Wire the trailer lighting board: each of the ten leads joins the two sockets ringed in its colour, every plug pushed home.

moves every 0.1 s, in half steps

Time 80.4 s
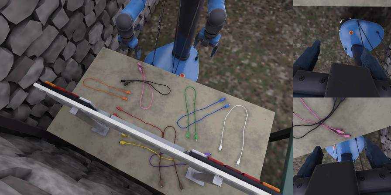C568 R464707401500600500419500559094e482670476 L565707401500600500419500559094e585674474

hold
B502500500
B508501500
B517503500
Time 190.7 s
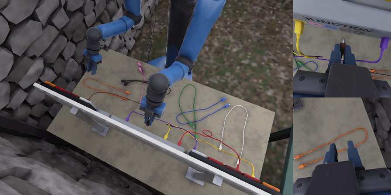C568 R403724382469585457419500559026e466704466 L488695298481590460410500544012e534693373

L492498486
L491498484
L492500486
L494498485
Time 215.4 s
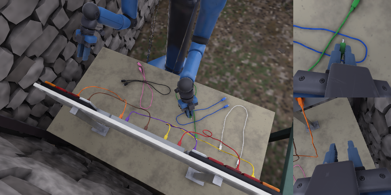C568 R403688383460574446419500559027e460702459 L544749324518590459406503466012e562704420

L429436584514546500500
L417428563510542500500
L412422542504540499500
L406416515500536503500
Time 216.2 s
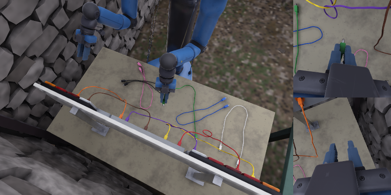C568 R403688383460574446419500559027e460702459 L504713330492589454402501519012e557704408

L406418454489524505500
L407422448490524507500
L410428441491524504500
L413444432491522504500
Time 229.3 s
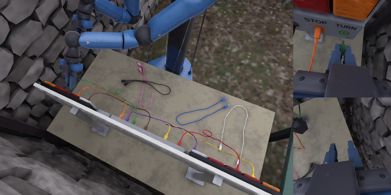C568 R396688407460574446419500559027e463704468 L390694345470573438410500544012e485666396

L497498492
L496498483
L493498480
L493498483
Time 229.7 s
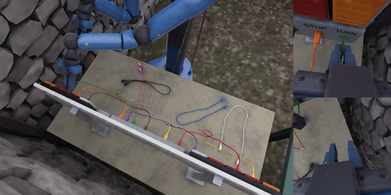C568 R396688407460574446419500559027e463704468 L389694342470573438410500544012e484665395

L492498486
L494500487
L494500487
L492498486
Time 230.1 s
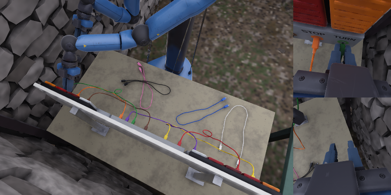C568 R396688407460574446419500559027e463704468 L388694339470573438410501544012e483662393

L493500483497500502500
L491500480
L489500478495500503500
L489500474
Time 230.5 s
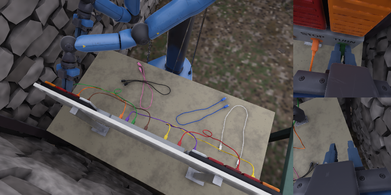C568 R396688408460574446419500559027e464704469 L387694338470573438410501544012e482660392

hold
L487500475
hold
hold
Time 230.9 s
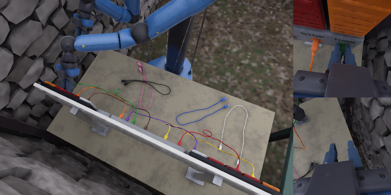C568 R396688408460574446419500559027e464704469 L387694338471573438410501543012e481659392

L493500483498502504500
L497500492500502503500
L499500498
L501500502
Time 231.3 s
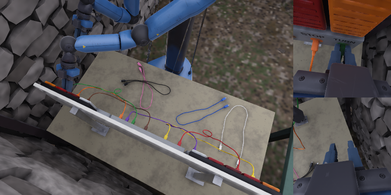C568 R396688407460574446419500559027e463704468 L387694338470573439410500544012e482661392

L500500497
L499500496500500500510
L498500494500500500507
hold
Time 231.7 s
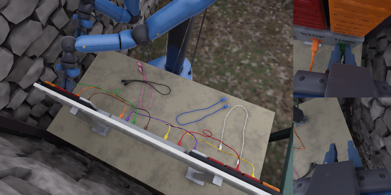C568 R396688407460574446419500559027e463704468 L387694338470573439410500544012e482661392

hold
hold
hold
L501496502
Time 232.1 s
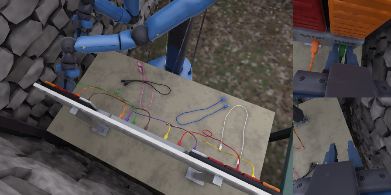C568 R396688407460574446419500559027e463704468 L387694338470573439410500544019e482661392

L505482511
L509466523500500500507
L520446535504504499500
L533440543511510502500
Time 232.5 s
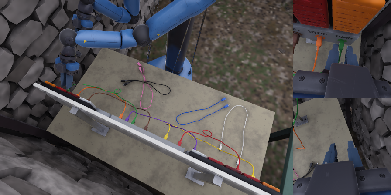C568 R396688407460574446419500559027e463704468 L390685344468574441411498546019e484663394

L555478537524524503500
L578526528536536502500
L592554526534538503500
L596564533526534506500
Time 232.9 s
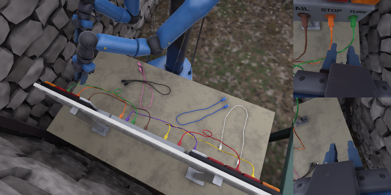C568 R396688407460574446419500559027e463704468 L407691351455583469425484565026e497679391

L595574541518530505500
L589578547511526505500
L583582549505522504500
L579588547500518503500
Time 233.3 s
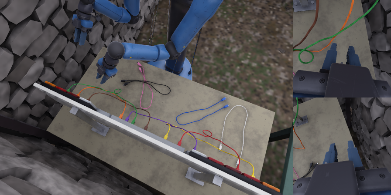C568 R396688407460574446419500559027e463704468 L426708361447583483439477576026e520695395

L574592543496516501500
L570594541494514499500
L566598542491512494500
L559600546486510490500
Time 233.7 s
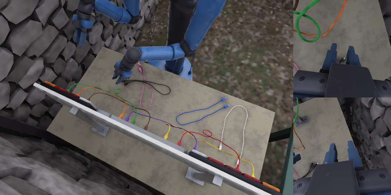C568 R396688407460574446419500559027e463704468 L441729370448584483447483583026e542703404

L552598549484508487500
L545594547483508483500
L533574536487506485500
L522548524490504490500
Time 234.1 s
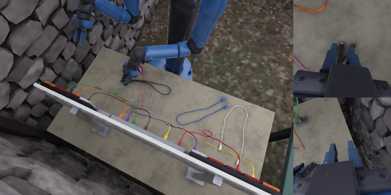C568 R396688407460574446419500559027e463704468 L450747379455586476450498587026e554704409

L510522510
L502508503
hold
hold
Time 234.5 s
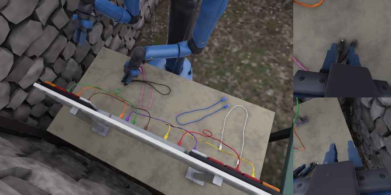C568 R396688407460574446419500559027e463704468 L451749380456587475451500587026e555704409

L499506498500508500500
L498516494500514500500
L498528494500514500500
L498534494500510500500
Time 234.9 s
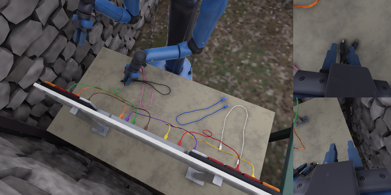C568 R396688407460574446419500559027e463704468 L450753379455587479458500591026e555704409

L498530497500506500500
L499520498500504500474
L500510500
L503508500
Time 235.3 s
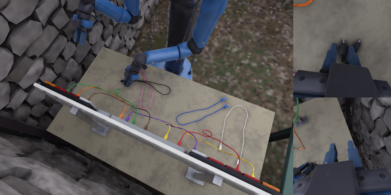C568 R396688407460574446419500559027e463704468 L450757378453586480461500592024e555704409

hold
hold
hold
hold
hold
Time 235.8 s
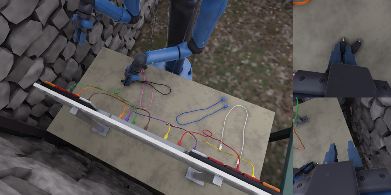C568 R396688407460574446419500559027e463704468 L450758378454587480461500592011e555704409

L504488492500496500500
L511470480502492499500
L522442465502486499500
L531422451500482500500
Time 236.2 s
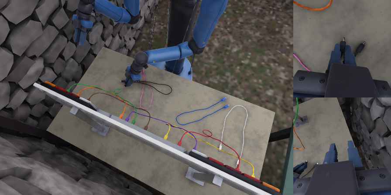C568 R396688407460574446419500559027e463704468 L454749373456587478454499589011e555704409

L538412439499480498500
L542410434499478498500
L542412431499476498500
L543414428499476498500
